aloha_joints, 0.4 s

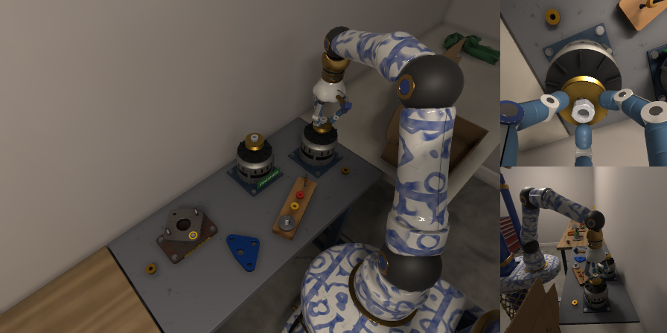R joints 45 27 12 86 -6 68 -66, 458 -296 183, 0 -1 -100, 83 55 0, 35, tips 0 -25 147, 22 13 147, -22 13 146. Torso joints 497. Base. Camera 106 391 836, 45 -46 -77, -73 -69 -2
[0.787, 0.467, 0.209, 1.497, -0.107, 1.185, -1.147, 0.25, 0.000, -0.025, 0.147, 0.022, 0.013, 0.147, -0.022, 0.013, 0.146, 0.497, 0.000, 0.000, 0.000]

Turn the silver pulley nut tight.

[0.914, 0.486, 0.387, 1.497, -0.194, 1.195, -2.022, 0.19, 0.000, -0.021, 0.146, 0.017, 0.010, 0.145, -0.017, 0.010, 0.144, 0.497, 0.000, 0.000, 0.000]
